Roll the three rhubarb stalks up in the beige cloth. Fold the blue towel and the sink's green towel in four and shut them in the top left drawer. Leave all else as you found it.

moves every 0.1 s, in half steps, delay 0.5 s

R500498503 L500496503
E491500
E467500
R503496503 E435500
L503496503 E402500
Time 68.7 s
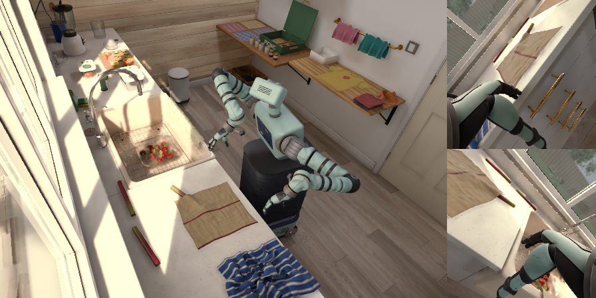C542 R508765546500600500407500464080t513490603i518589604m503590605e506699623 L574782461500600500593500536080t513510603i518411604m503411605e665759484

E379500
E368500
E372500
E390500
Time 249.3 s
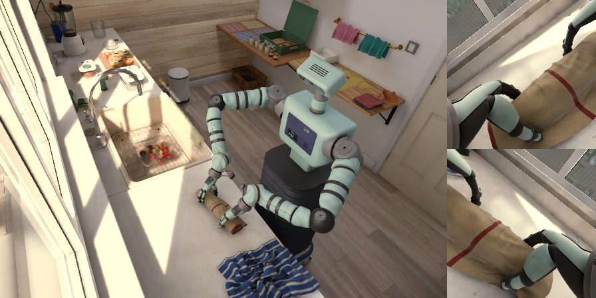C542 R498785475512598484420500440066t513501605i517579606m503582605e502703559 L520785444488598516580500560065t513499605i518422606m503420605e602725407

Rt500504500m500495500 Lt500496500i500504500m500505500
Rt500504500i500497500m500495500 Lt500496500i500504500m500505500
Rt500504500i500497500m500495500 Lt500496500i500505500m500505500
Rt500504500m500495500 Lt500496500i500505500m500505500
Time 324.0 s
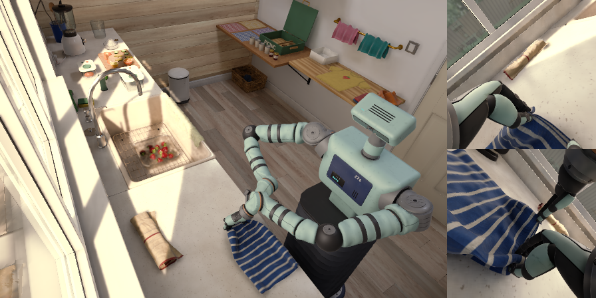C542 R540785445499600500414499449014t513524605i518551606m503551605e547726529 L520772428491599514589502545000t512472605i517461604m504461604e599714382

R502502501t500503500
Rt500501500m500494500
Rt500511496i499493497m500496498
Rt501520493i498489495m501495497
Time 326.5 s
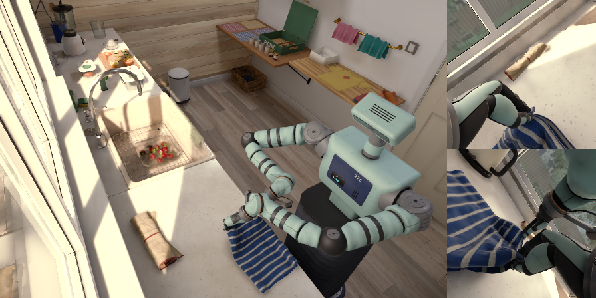C542 R545768440470595502419476447001t513529605i517542605m504543606e545729520 L519768425493597521590497543000t512472605i517461604m504461604e600712378

R531462467512496512500 L531460455516494509500
R531466467512496512500e508528435 L533466456516494509500e531492435
R531472467512496512500e509524433 L532472458516494509500e535494440
R532478465511494509500e485470426 L529478462514496508500
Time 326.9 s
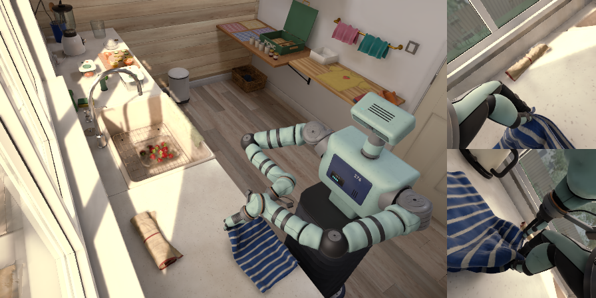C542 R546765438467594504420475445001t513529605i517542605m504543606e545731515 L521765423490596525589498545000t512472605i517461604m504461604e602711372

R532482465510494506500e457386412 L528484463512496507500
R528486468510496506500e463372409 L528490461512496507500
R528488468510496506500e490404415 L528490461512496507500
R531488467511496504500e503426423 L531492463511498504500
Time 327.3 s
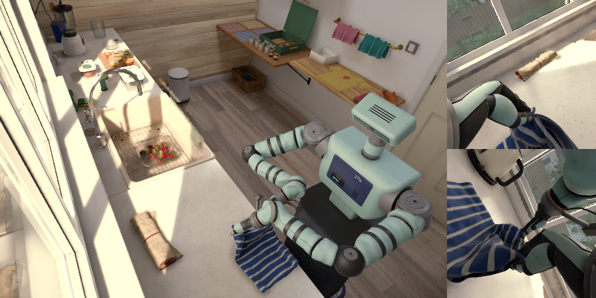C542 R552758431459591512424474440001t513529605i517542605m504543606e547738500 L527758413482592535587499549000t512472605i517461604m504461604e609710357

R531488467510496503500e511434430 L530492464510498506500
R531492467510496503500e522446432 L530494464512498507500
R531496467510498503500e528456433 L528496463512498507500
R532498465510498506500e535464432 L528500463512498507500
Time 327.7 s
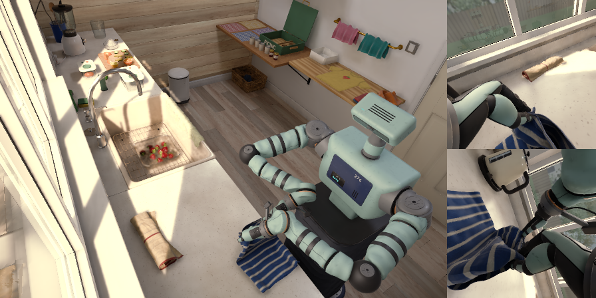C542 R558756423453587517428474435001t513529605i517542605m504543606e540715481 L533755405475587543586499551000t512472605i517461604m504461604e618711347

R532504465510498506500e536470438 L528506463511500509500
R532508465509500505500e542478441 L528508463513500510500
R533512464510500506500e545486443 L530512464513500510500
R533516464510500506500e549490445 L530518464513500510500
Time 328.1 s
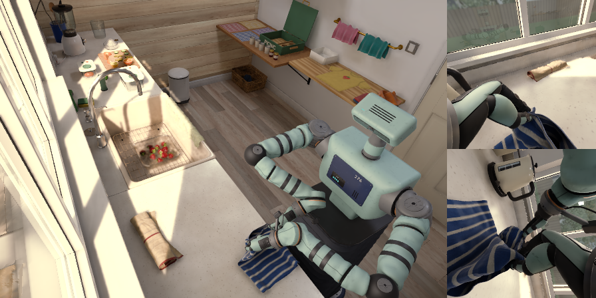C542 R564755416450584522431477432001t513529605i517542605m504543606e545700464 L539754397470581550585499553000t512472605i517461604m504461604e628713338

R529518466509500508500e551496449 L530520464513500510500
R528520468508500507500e553500453 L529522466513500510500
R527522470508500507500e548506461 L525524469513500510500
R526526471508498507500 L523528472513500510500
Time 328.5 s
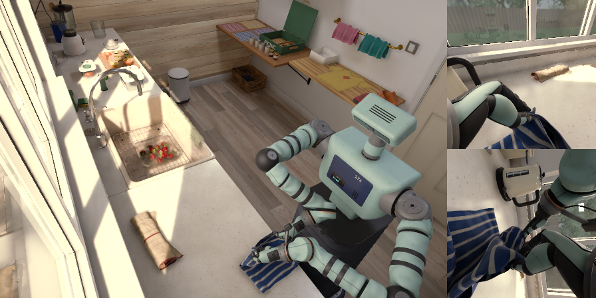C542 R570757407445578529432479430001t513529605i517542605m504543606e555694450 L545756388464574557585500553000t512472605i517461604m504461604e640718332

R525534473509498505500e535552476 L523534472513500510500
R525540473509500505500e527576486 L525540473513500510500
R522542474508500507500e525588494 L522546474513500510500
R519540479508498507500e527576497 L520542477511500509500
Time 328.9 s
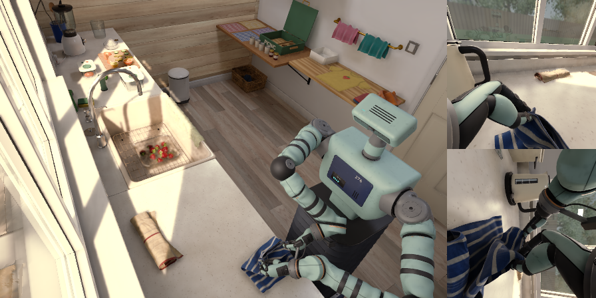C542 R576762399441573535433480428001t513529605i517542605m504543606e568693438 L551761380459565564585501553000t512472605i517461604m504461604e653723329

R516532484506498506500e527554497 L517532482509500508500
R510516494e513530501 L511516493
hold
hold
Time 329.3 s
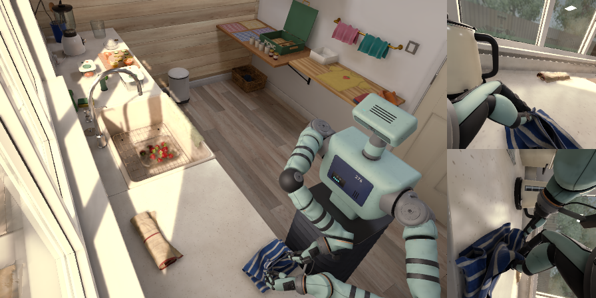C542 R582771393437567540434482427001t513529605i517542605m504543606e575707434 L556771374455555570585502553000t512472605i517461604m504461604e662730330

hold
R501498503
hold
L498496503
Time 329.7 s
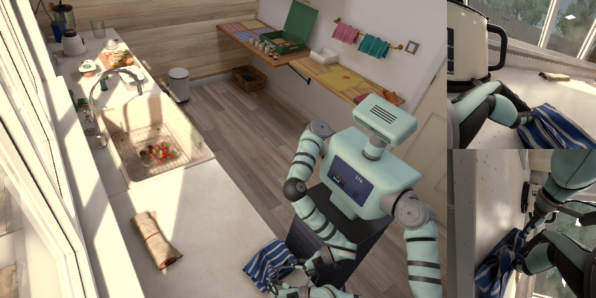C542 R584775390435564542435482426001t513529605i517542605m504543606e579714434 L559775371453550573585503553000t512472605i517461604m504461604e666734331

hold
hold
L500498504
hold
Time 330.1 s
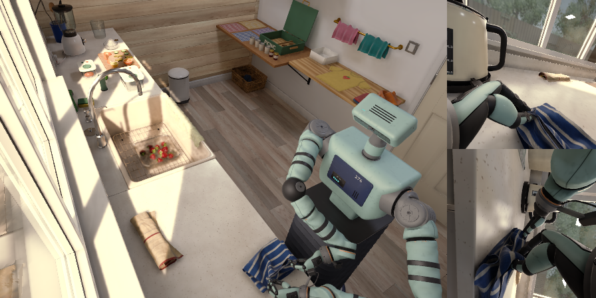C542 R584775390436564541435482426001t513529605i517542605m504543606e579715434 L558775371453550573585503553000t512472605i517461604m504461604e666734331

hold
R496476514497500498500 L496474514495500497500
R490454524491502495500 L491452527488500493500
R488440532490502494500 L485440533485500489500
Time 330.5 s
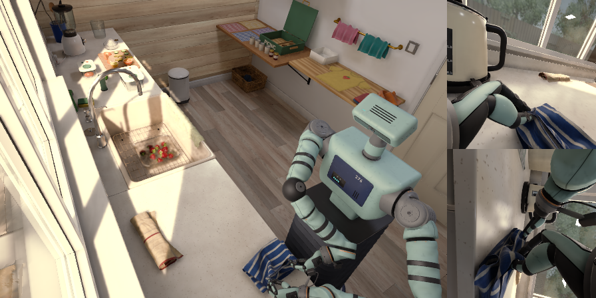C542 R584775390435564541435482426001t513529605i517542605m504543606e579715434 L558775371453550573585503553000t512472605i517461604m504461604e665734331

R488434537490504494500e468426511 L485434538484502488500
R486432536489504496500e473422514 L487432539483502490500
R488432532489504496500e482412515 L489432535484502491500
R493436528490504494500e495408513 L491436532487502490500
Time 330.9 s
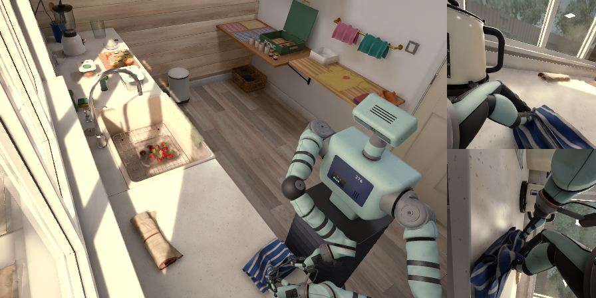C542 R583771392437567539434481427001t513529605i517542605m504543606e576708434 L557770374454555570585503553000t512472605i517461604m504461604e663731330

R495440527492504493500e503412515 L492440530489502491500
R498440527494504494500e508412518 L494440529491502492500
R498440527494504494500e510418522 L496440530491502492500
R499442525495504492500 L496442530491502492500
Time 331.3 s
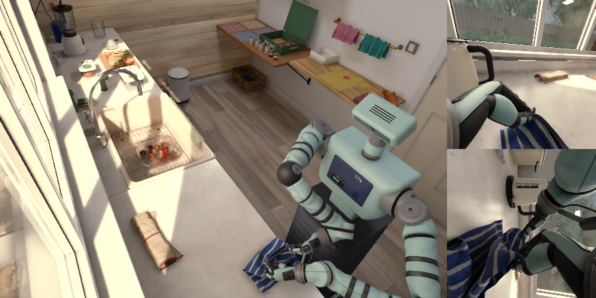C542 R579757399440573534432478430001t513529605i517542605m504543606e570690437 L554757381460566563586502552000t512472605i517461604m504461604e654720328

R499442525495506492500 L496442530491504492500
R499444525495506492500 L497444528491504492500
R500444523495506492500 L498444527492502493500
R501444522495504492500e488464537 L499442525492502493500
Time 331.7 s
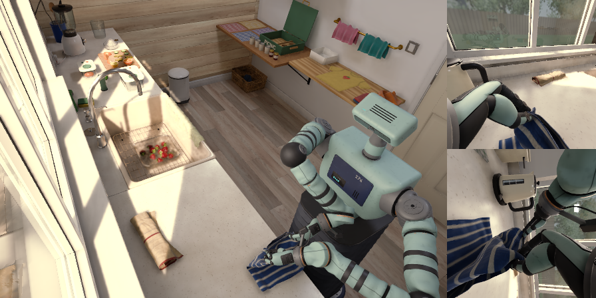C542 R579745405445577531430477433001t513529605i517542605m504543606e571670441 L552744387465573558586501550000t512471605i517461604m504461604e646709328

R502444520494504494500e487468539 L500442523491502492500
R501442519494504494500e490466541 L497440524491502492500
R501438519494504494500e491466543 L497440524491502492500
R501436522492504493500e491466546 L498436522491504492500
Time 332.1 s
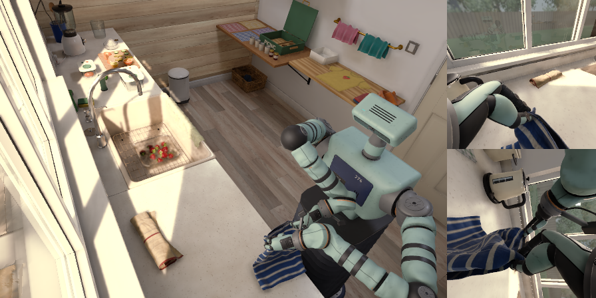C542 R579733409451582530426479436001t513529605i517542605m504543606e569659449 L552732392471579554587499549000t512471605i517461604m504461604e640698330

R501438522492504493500e493468547 L500436523489504491500
R502440517492504493500e494472545 L501438522488502493500
R503442515493504496500e496476542 L501442519490502494500
R503450515495502497500 L500448516491502495500
